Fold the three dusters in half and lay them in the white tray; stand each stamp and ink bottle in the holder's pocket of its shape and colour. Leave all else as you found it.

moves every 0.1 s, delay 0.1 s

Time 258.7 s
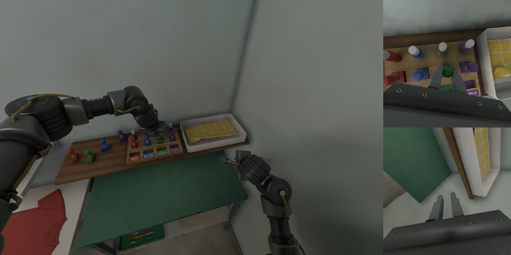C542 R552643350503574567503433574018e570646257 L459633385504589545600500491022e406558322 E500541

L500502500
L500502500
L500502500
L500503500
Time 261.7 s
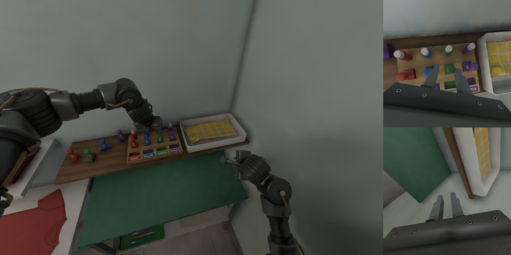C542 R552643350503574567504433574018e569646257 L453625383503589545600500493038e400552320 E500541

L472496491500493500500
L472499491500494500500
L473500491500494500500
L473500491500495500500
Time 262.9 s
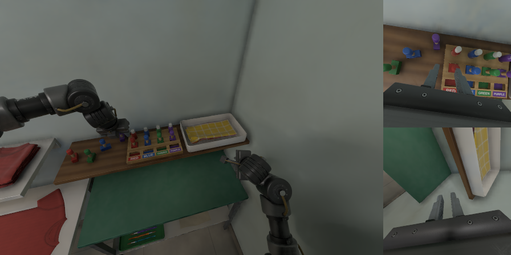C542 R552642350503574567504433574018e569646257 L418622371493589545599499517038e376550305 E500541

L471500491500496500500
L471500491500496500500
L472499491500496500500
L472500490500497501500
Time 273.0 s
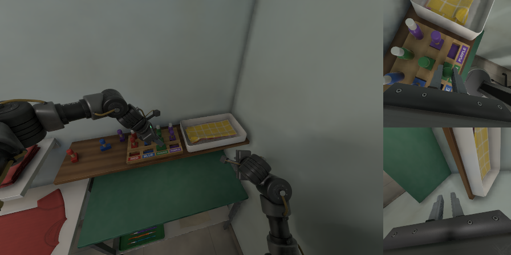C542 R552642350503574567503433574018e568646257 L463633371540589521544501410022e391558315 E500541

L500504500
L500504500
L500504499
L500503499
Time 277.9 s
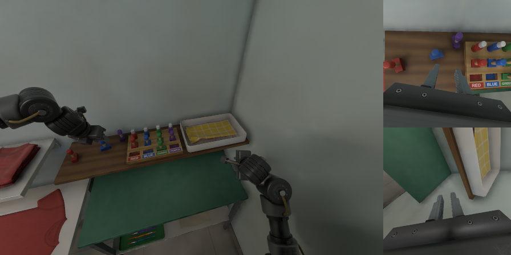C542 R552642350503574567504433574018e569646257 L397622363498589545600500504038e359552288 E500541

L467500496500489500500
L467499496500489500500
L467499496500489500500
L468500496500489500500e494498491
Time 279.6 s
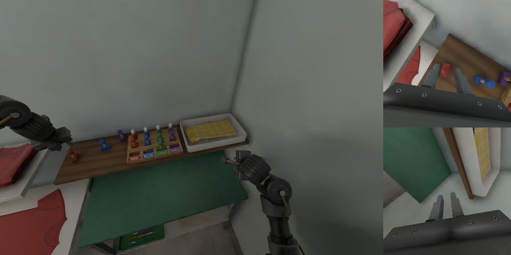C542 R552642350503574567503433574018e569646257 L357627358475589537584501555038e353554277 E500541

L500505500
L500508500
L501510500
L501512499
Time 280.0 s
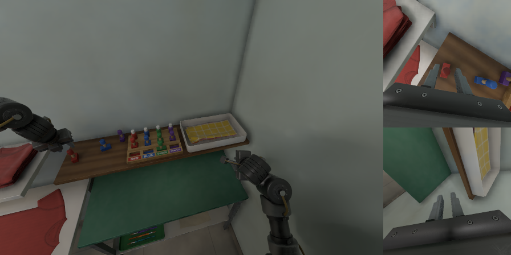C542 R552642350503574567503433574018e569646257 L357629358475589537584501555038e353555277 E500541

L500512499
L500511500501500499500
L500512500
L500511500
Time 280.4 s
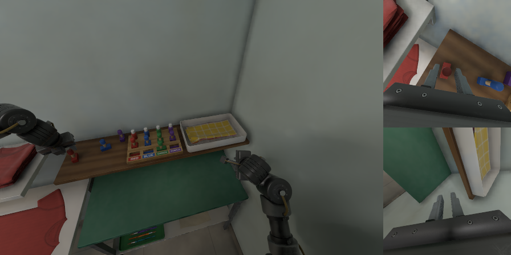C542 R552642350503574567503433574018e569646257 L357634358475589538584500555038e353557277 E500541

L500508500
L500506500
L500504500
hold
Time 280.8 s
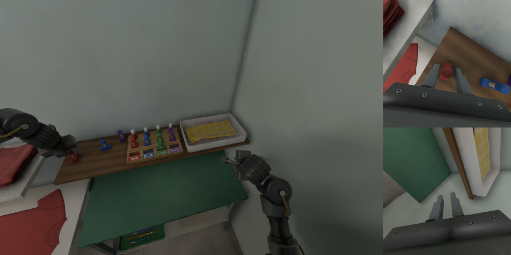C542 R552642350503574567503433574018e569646257 L357638358475589538584500555038e353559277 E500541

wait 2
L501500499500500500495
hold
L500500500500500500495
L500499500500500500495
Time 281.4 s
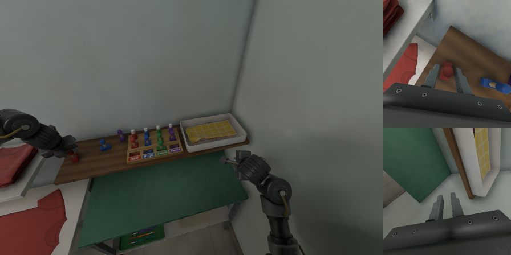C542 R552642350503574567503433574018e569646257 L357638358475589538584500555033e353559277 E500541

hold
L500500500500500500495
L500500500
L500500500500500500495
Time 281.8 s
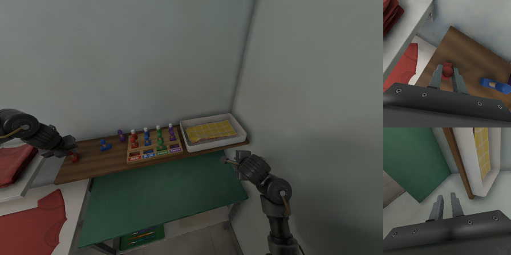C542 R552642350503574567503433574018e569646257 L357638358475589538584500555023e353559277 E500541

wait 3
L501500500500500500495
hold
L500500500500500500504
hold
L500499500
L500494500500500502500
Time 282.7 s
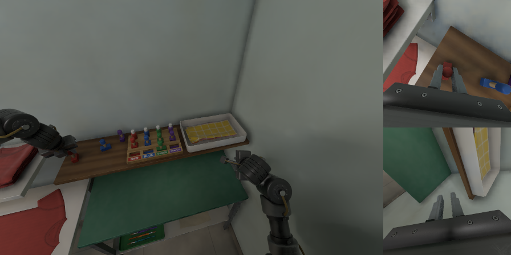C542 R552642350503574567503433574018e569646257 L357638358475589538584500555022e353559277 E500541

L501487500500501503500e501492502
L504481500500501504500e501490503
L507479500500502503500e500491502
Re498501500 L511481500500508502500e498492497
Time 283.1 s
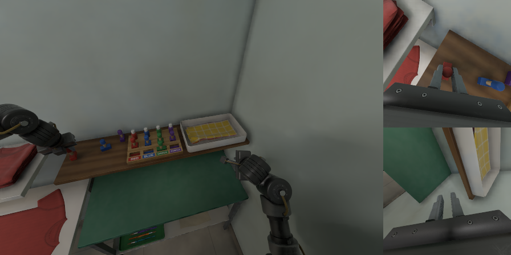C542 R552643350503574567503433574018e569646257 L358633358472588538584503554022e353557278 E500541

L513486500500513501500
L514491501500514500500
L515495501500514499500
L516498501500514499500
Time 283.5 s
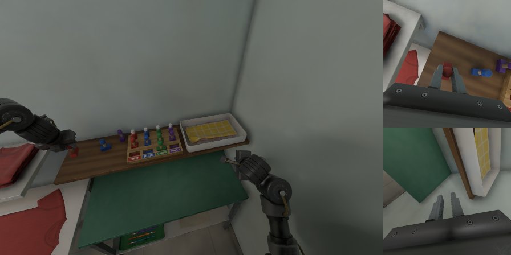C542 R552642350504574567504433574018e569646257 L363627359478588543592504539022e352554276 E500541

L517498501500514500500
L517498501500513500500
L517499501500513500500
L516499501500513500500
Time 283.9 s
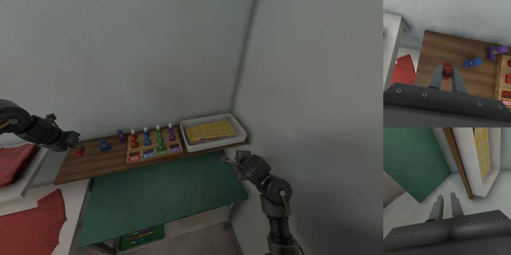C542 R552642350503574567503433574018e569646257 L370627359487588546598504520022e351554274 E500541

L517499501500513500500
L518499502500513499500
L518499502500513500500
L518499501500513500500
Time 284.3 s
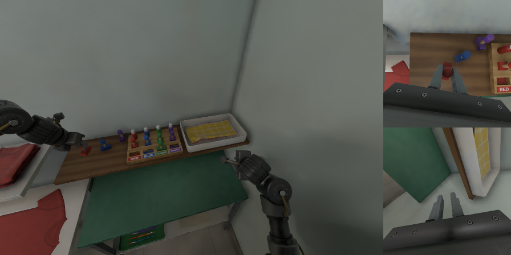C542 R552642350504574567503433574018e569646257 L378626360496588547600503501022e351555274 E500541

L518499501500513500500
L518499500500514499500
L518499500500514500500
L518500501500513500500e502498504
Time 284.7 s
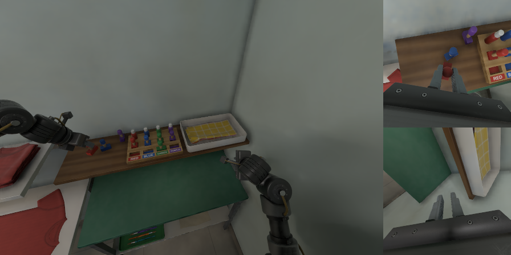C542 R552642350503574567503433574018e569646257 L385626360506588547598503482022e351555275 E500541

L519500501500513500500e503498506
L519499501500513500500e503499505
L519499501500513500500e503499505
L519499501500514500500e503498506
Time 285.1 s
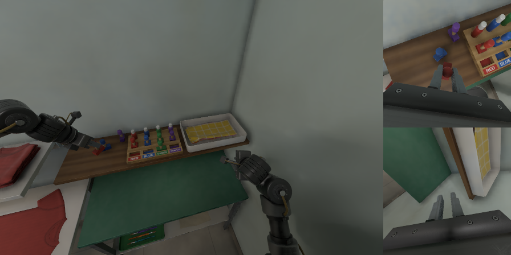C542 R552642350503574567503433574018e569646257 L392626361514588545593504464022e352554276 E500541

L518500501500514500500
L519500501500515499500
L519500501500516499500
L519500501500517500500
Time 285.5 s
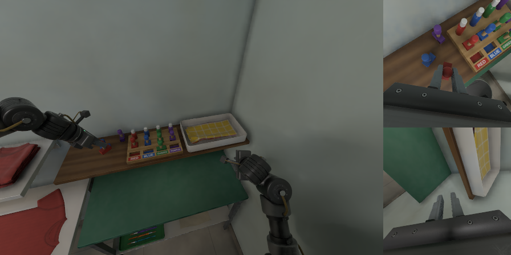C542 R552642350504574567503433574018e568646257 L400626361524588541583503445022e354554279 E500541

L519500500500517500500
L519500500500517500500
L519500501501517500500
L519500501501517500500
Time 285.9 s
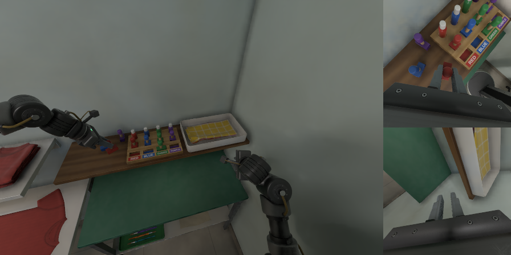C542 R552642350503574567503433574018e568646257 L408626361533588534567503426022e356554283 E500541

L519500500500516500500
L519500500500515500500
L519500501500515500500
L519500501500513500500e511494514
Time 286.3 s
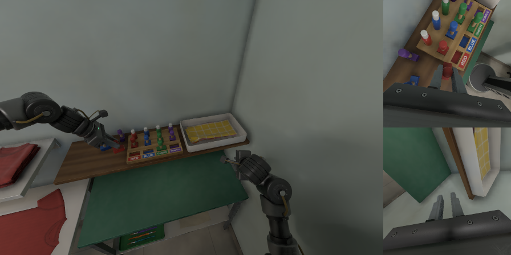C542 R552642350504574567503433574018e569646257 L416626362540588526548504413022e360554288 E500541

L519500501500511500500e511495514
L519501500500509500500
L519501500500507500500
L519502501500505500500
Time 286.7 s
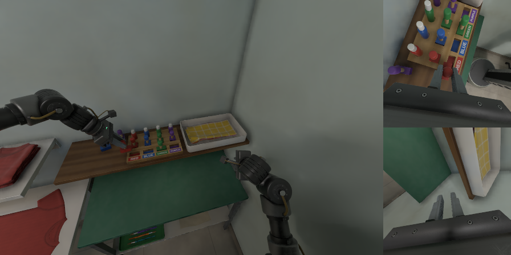C542 R552642350503574567503433574018e569646257 L424627362544588520534504406022e364553294 E500541

L519503501500503500500
L516508501
L511511501
L505511500
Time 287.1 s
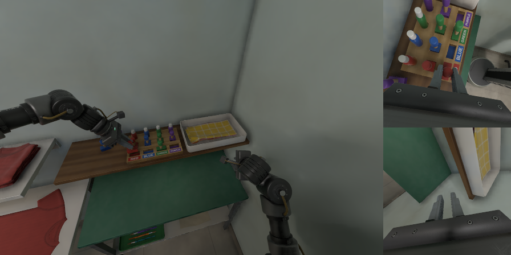C542 R552642350503574567503433574018e569646257 L431629362545588518531504405022e368554298 E500541

L501509500
hold
hold
hold
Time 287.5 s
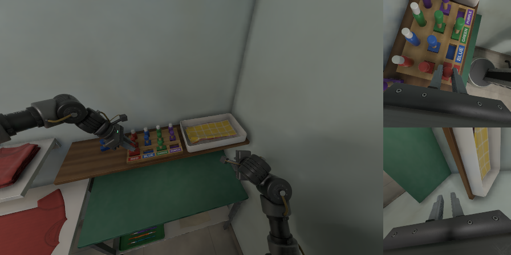C542 R552642350504574567503433574018e569646257 L432632363545588518531504405022e369556299 E500541

L499500499
L498500498501501500500
L497501497
L497501497
hold
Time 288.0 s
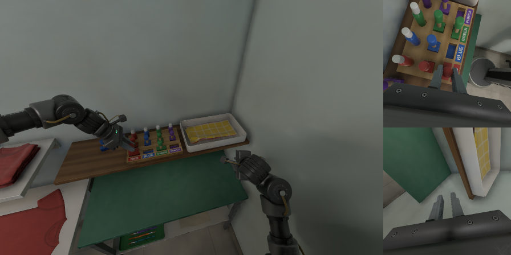C542 R552642350503574567503433574018e569646257 L431632362545588518530505405022e368556298 E500541

hold
hold
hold
L501499500501500499500
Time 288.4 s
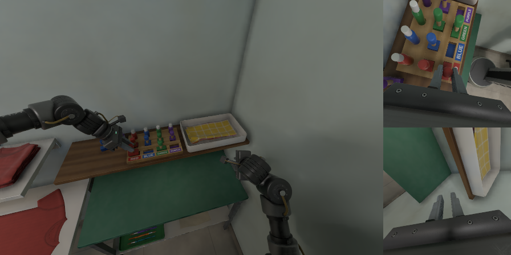C542 R552642350503574567503433574018e569646257 L431633362545588518530504405022e368557298 E500541

hold
L500500499
hold
L501501500
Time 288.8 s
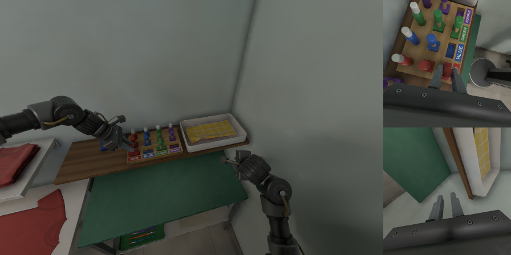C542 R552642350503574567503433574018e569646257 L431633362546587519530505405022e367557297 E500541

L501501500
L500503500
L500504500
L500504500
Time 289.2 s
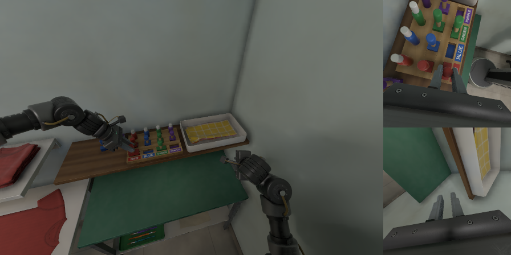C542 R552642350503574567503433574018e569646257 L431633362546587519530505405022e367557297 E500541

L500504500
L500504499
L500503499
L500502500
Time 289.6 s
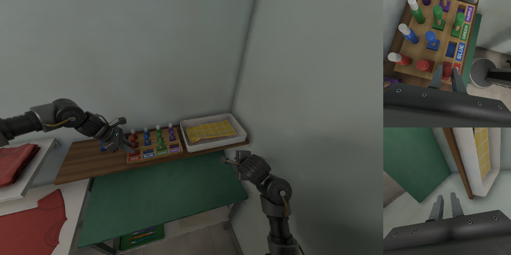C542 R552642350503574567503433574018e569646257 L431635362546587519530505405022e367558297 E500541

hold
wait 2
L500500500500500500516
hold
hold
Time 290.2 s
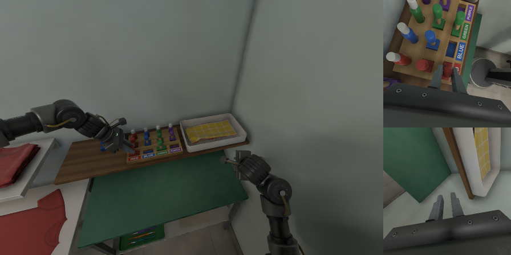C542 R552642350503574567503433574018e569646257 L431636362546587519530505405022e367559297 E500541

hold
hold
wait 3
L500496499
L500488499
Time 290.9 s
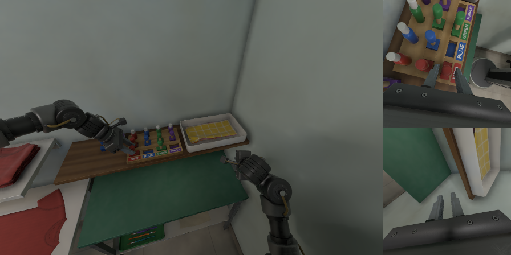C542 R552642350503574567503433574018e569646257 L431636362546587519530505405038e368559297 E500541

L500482500
L500480500
L498484500498496501500
L496488502495491502500
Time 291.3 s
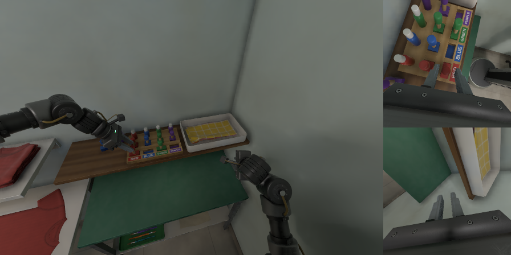C542 R552642350503574567503433574018e569646257 L431630361546587519530505405038e367556297 E500541

L492492503494487502500e503490502
L488492504497486501500
L484491505499486500500
L480490506500486500500
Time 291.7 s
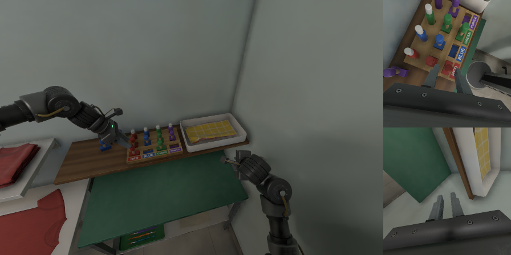C542 R552642350503574567503433574018e568646256 L428625363541589521545500411038e367552296 E500541

L478492507500486500500
L480495506500486500500
L482498506500486500500
L486499505500486500500
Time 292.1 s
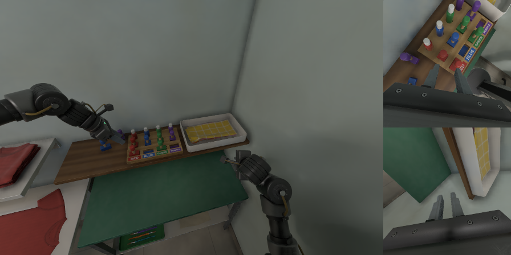C542 R552642350503574567503433574018e569646257 L419622365536589529562500422038e364551293 E500541

L487500505500485500500
L487500504500485501500
L488500504500485501500
L489499504500485500500
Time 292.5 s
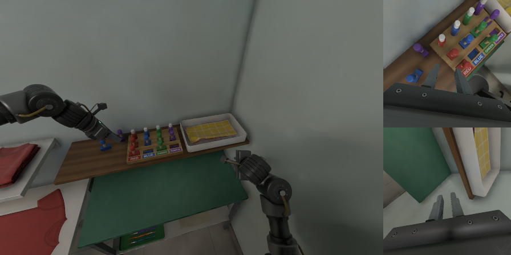C542 R552642350503574567503433574018e568646257 L413622367529589535577500437038e362552291 E500541

L489499504500485500500
L489500504500485500500
L489500504500485500500e499498499
L488500503500485500500e501497501
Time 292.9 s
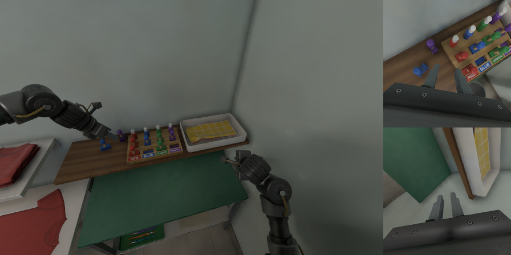C542 R552642350503574567503433574018e568646257 L409622369520589541589500455038e361552290 E500541

L488500503500486500500e501497501
L488500504500487500500
L486499505501487500500
L484500505500487500500
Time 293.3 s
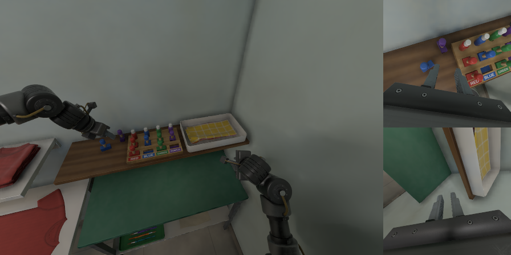C542 R552642350503574567503433574018e569646257 L404622371512589544597500474038e361552290 E500541

L482502504500488501500
L480504505500490501500
L479506506500491500500
L480508506500493500500
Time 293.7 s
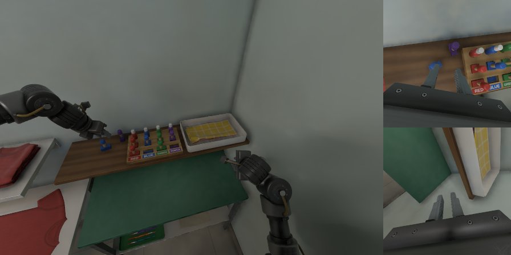C542 R552642350503574567503433574018e569646257 L396623373504589545600501491038e361552290 E500541

L484508505500494500500
L487507504500496500500
L493504502
L497501501
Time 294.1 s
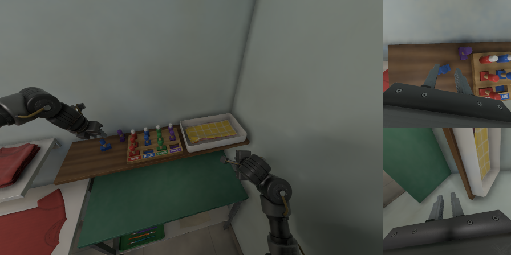C542 R552642350503574567503433574018e569646257 L389626375500589545600500499038e361554290 E500541

hold
hold
hold
L500503500
L500506500500499500500
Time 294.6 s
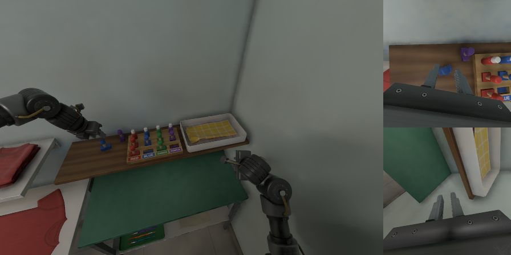C542 R552642350503574567503433574018e569646257 L388626375500589545600500500038e361554290 E500541

L500509500
L501511500
L501512500
L500512500
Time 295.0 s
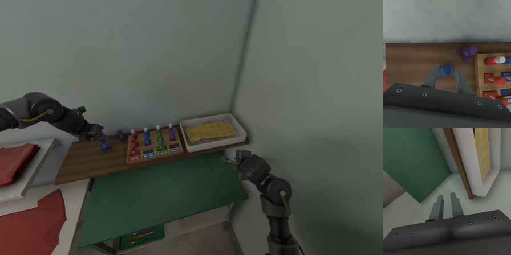C542 R552642350503574567503433574018e569646257 L388631375500589545600500500038e361556290 E500541

L500512500
L500512499
L501510500
L501509500
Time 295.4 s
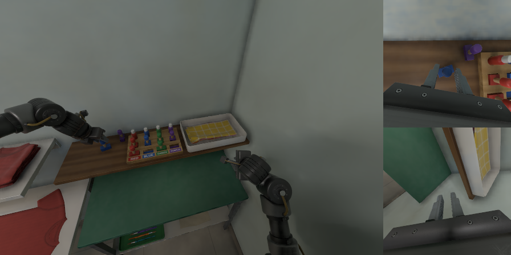C542 R552642350503574567503433574018e569646257 L388635375500589545600500501038e362558291 E500541

L501507500
L500504500
hold
hold
